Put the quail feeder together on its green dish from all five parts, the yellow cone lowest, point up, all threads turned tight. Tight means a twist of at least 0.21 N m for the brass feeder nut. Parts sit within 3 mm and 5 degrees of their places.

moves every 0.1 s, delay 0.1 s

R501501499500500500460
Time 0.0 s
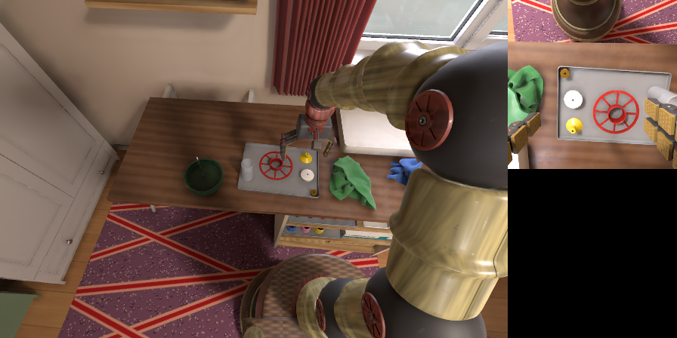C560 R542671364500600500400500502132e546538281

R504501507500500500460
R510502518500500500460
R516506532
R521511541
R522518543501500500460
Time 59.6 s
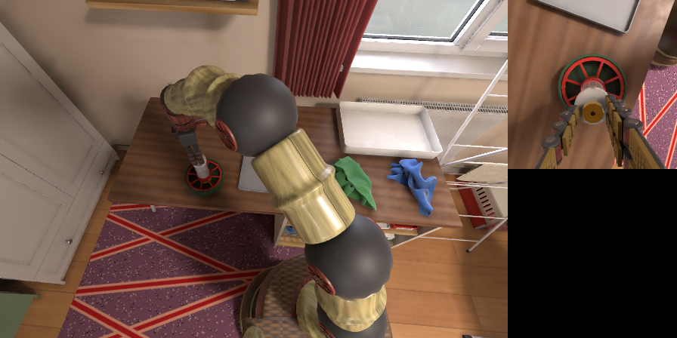C560 R445687373500600499534499406038e501562304

R501500499501439500500
R501500499501443500500
R501500499500463500500
R501500499500484500500
hold
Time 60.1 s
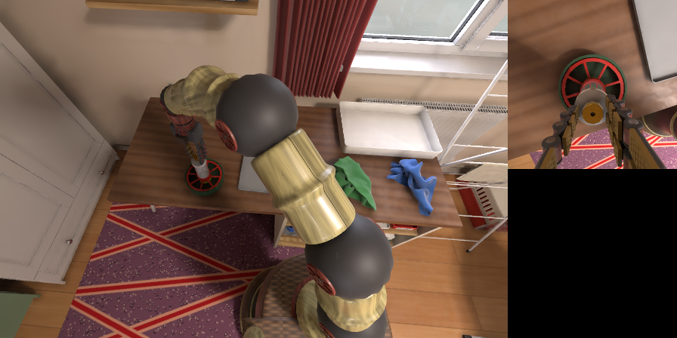C560 R445687374500600500594500465038e501562304

R501501498500500500478
R501500499
R501500499
hold
hold
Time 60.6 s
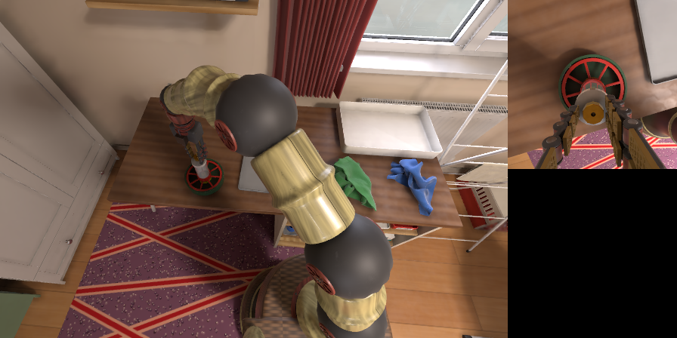C560 R445687373500600500594499465035e501562304

hold
hold
hold
hold
hold
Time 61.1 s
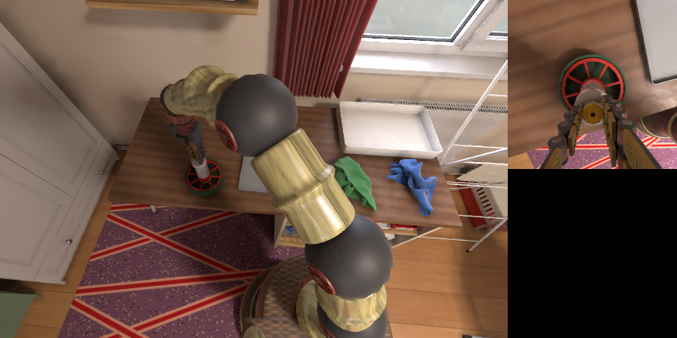C560 R445687373500600500594499465028e501562304

R501500499500523500500
R501500499500547500500
R501500499500560500500
R501500499500561500500
R500500499501561500500
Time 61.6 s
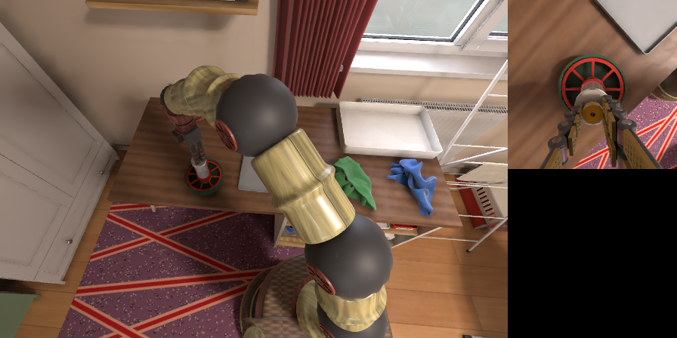C560 R445687373500600500557499418028e501562304

R500500499501561500500
R500500499500560501500
R500500499500560501500
R500500500501561501500
R500500500501561500500
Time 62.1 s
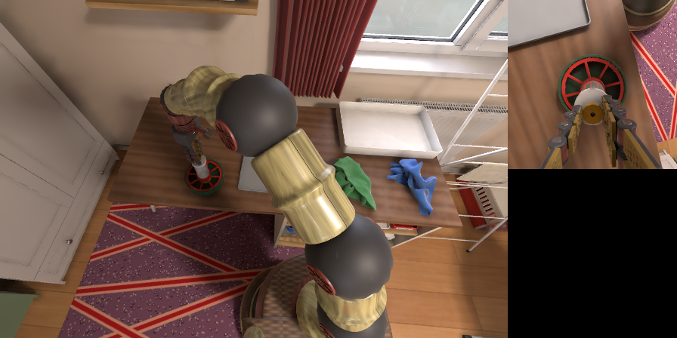C560 R445687373501600499448500415028e501562304

R500500500501561501500
R500500500501561501500
R500500500501561501500
R500500500500560500500
R500500500500560500500
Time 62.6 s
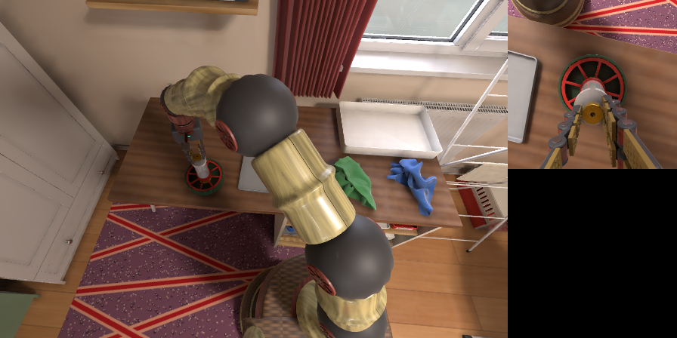C560 R445688373500600499400500492028e501562304

R500500500501561500500
R501500500501561500500
R501500500501561500500
R501500501501561500500
R501500500501561500500
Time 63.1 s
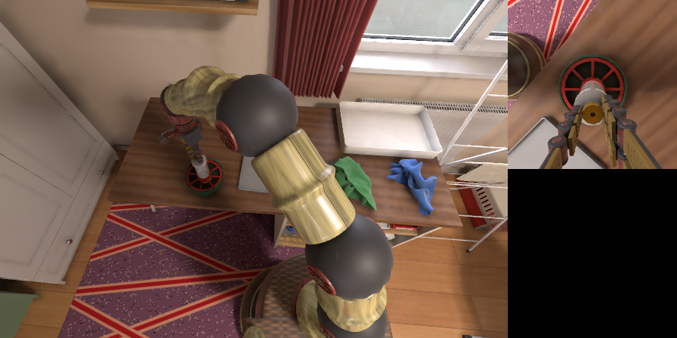C560 R445688373500600499443501582028e501562304

R501500500501560500500
R501500500501560500500
R501500500501561500500
R501500500501557500510
R502500500501538500500
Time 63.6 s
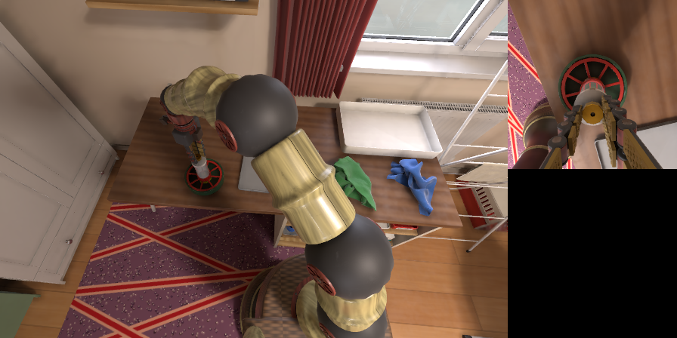C560 R445688373500600499543501590028e501562304

Re496499505
hold
hold
hold
R500500498500496500500
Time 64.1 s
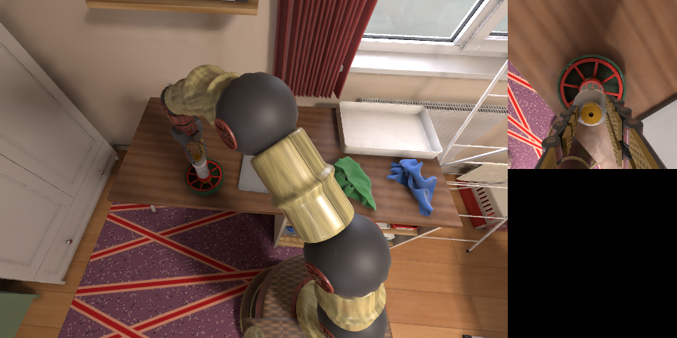C560 R445688373500600500562500578038e501562304

R500500498500477500500
R501500499500455500500
R502500499500442500500
R502500499500440500500
R501500499500440500500
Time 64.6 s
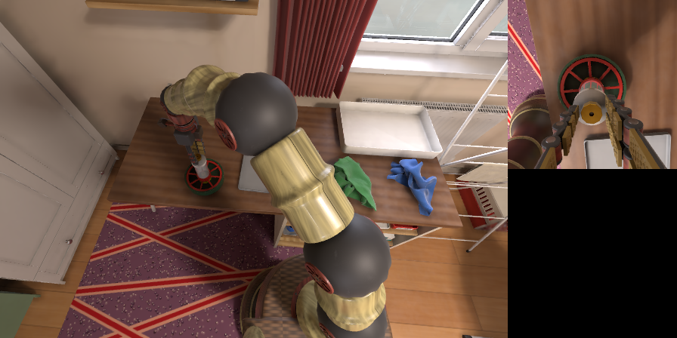C560 R445688373500600500496500600038e501562304

R501501499500439500500
R501501499500439500500
R501500499500439500500
R501500499500440500500
R501500499500440500500
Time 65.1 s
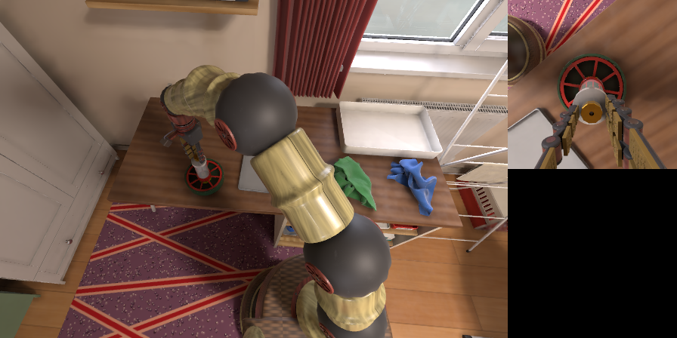C560 R445688373500600500417500555038e501562304

R501500498500439500500
R501500499500439500500
R501500499500439500500
R501500499500440500500
R501500499500440500500
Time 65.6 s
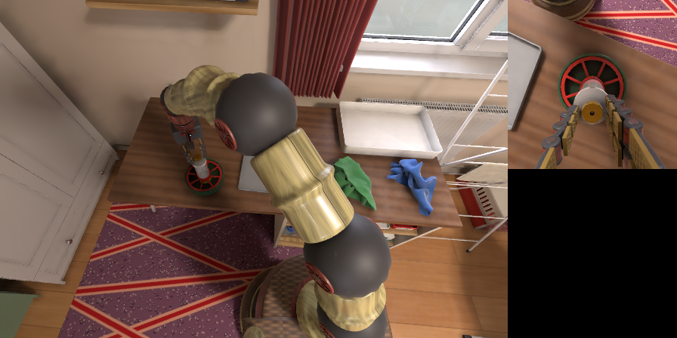C560 R445688373500600500416500447038e501562304

R501500499500439500500
R501500499500439500500
R501500499500439500500
R501500499500440500500
R501500499500440500500
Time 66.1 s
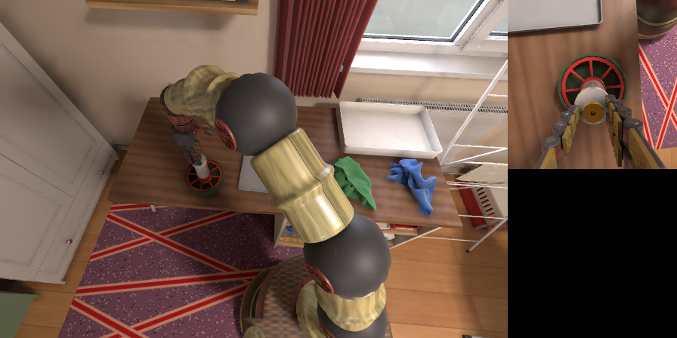C560 R445688373500600499504499400038e501562304

R501500499500440500500
R501500499501439500500
R501500499500439501500
R501500498500443500500
R501500499500463500500
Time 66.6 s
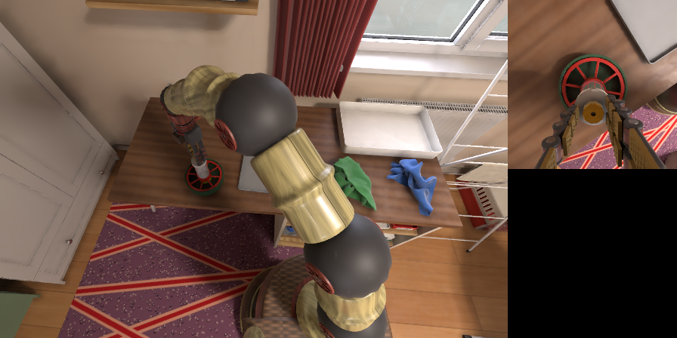C560 R445688374500600500588500452038e501562304

R501501499500484500500
R501500499
R501500499500500500478
hold
hold
hold
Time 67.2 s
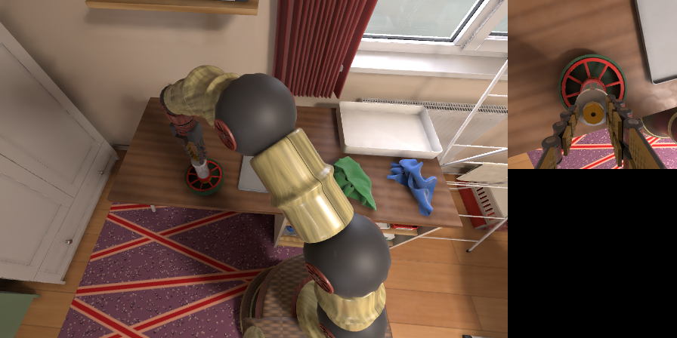C560 R445688373500600500594499465038e501562304

hold
hold
hold
R501500499
hold
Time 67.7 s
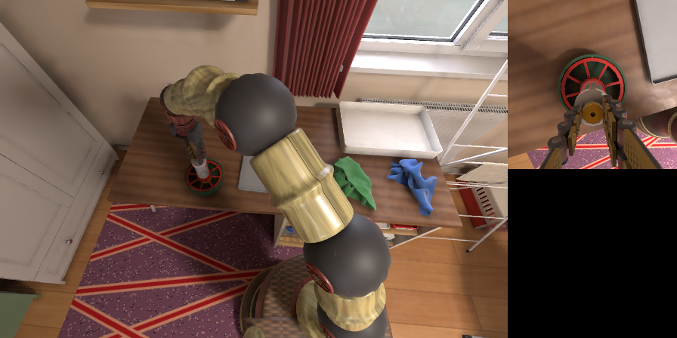C560 R445688373501600499594499465028e501562304

hold
hold
hold
R501500499501523501500
R501500499501547501500
R501500499500560501500
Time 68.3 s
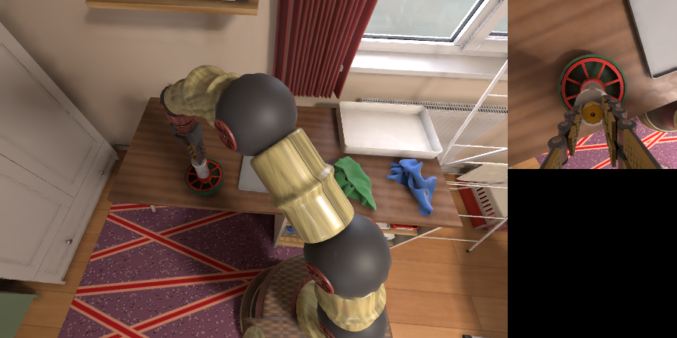C560 R445688373500600500585500448028e501562304

R501500499500560501500
R501500499500561500500
R500500499500561500500
R500500499500561500500
R500500499500560500500
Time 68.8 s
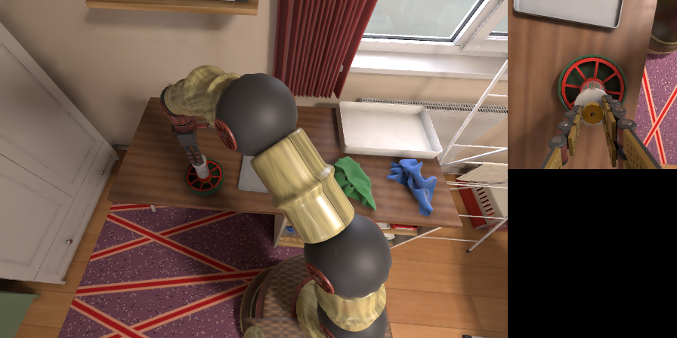C560 R445688373500600500497500400028e501562304

R500500499501561500500
R500500500501561501500
R500500500501561501500
R500500500501560501500
R500500500500561500500
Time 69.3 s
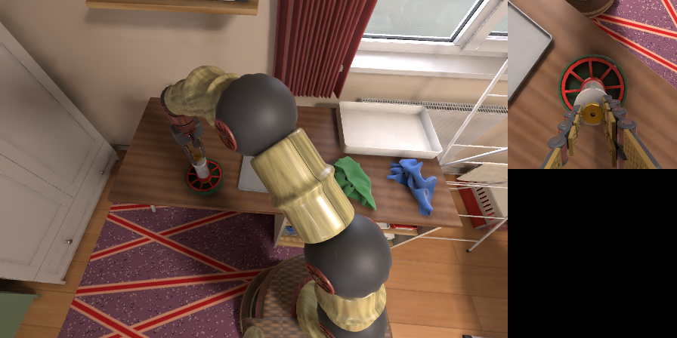C560 R445688373500600500412500452028e501562304

R500500500500561500500
R500500500501561500500
R500500500501560500500
R500500500501560500500
R501500500501561500500
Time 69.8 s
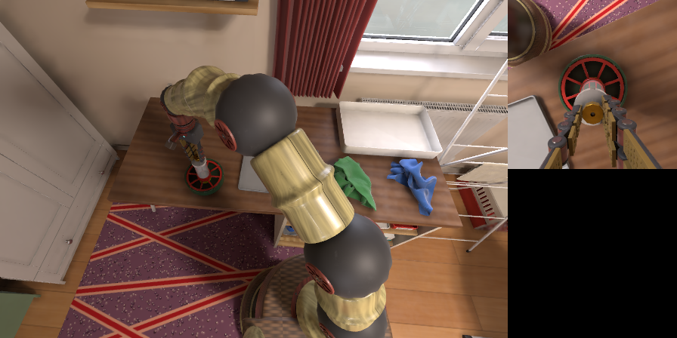C560 R445688373500600499415501552028e501562304

R501500500501561500500
R501500500501561500500
R501500500501561500500
R501500500501561500500
R501500500501560500500
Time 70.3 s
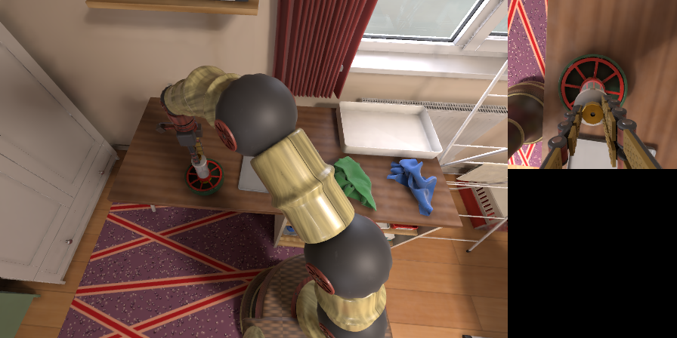C560 R445688373500600499513501599028e501562304

R501500500501557500510
R501500500501538500500
hold
hold
hold
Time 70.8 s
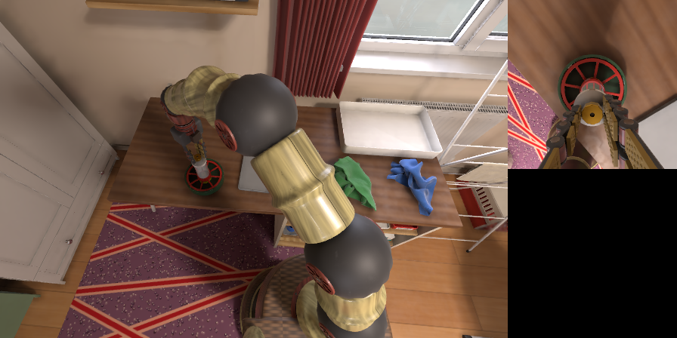C560 R445688374500600500563500578037e501562304

R501500498500500500500
R501500498500496500500
R501500499500477500500
R501501499500455500500
R501501499500442500500
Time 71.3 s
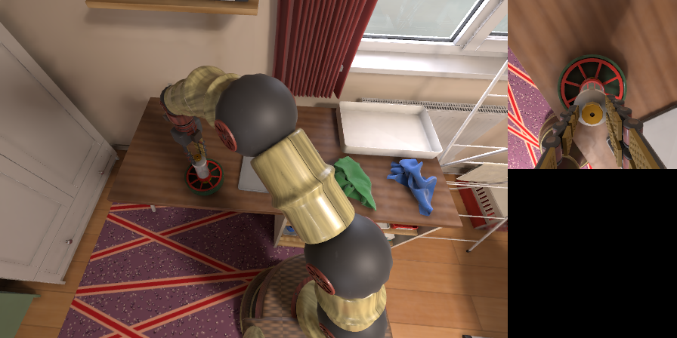C560 R445688373500600500537500593038e501562304

R502500499500440500500
R502500499500439500500
R501500499500439500500
R501501498500439500500
R501500499500440500500
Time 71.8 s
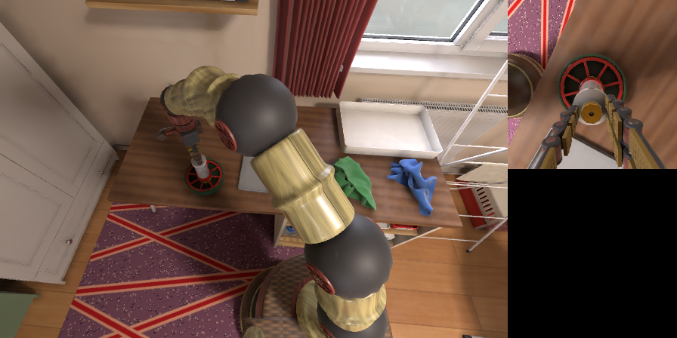C560 R445688373500600500438500578038e501562304

R501500499500440500500
R501500499500439500500
R501500499500439500500
R501500499500439500500
R501500499500440500500
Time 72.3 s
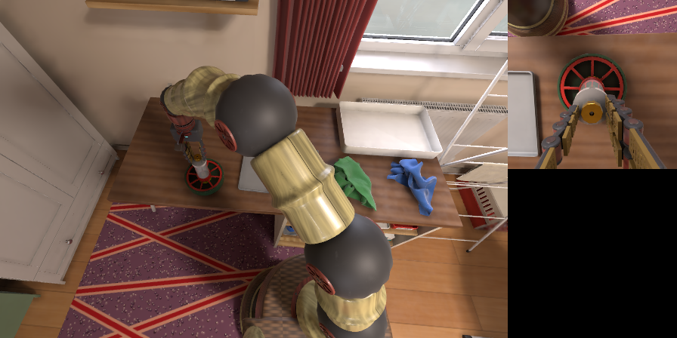C560 R445688373500600500401500485038e501562304

R501500499500440500500
R501500499500440500500
R501500499500439500500
R501500499500439500500
R501500499500439500500
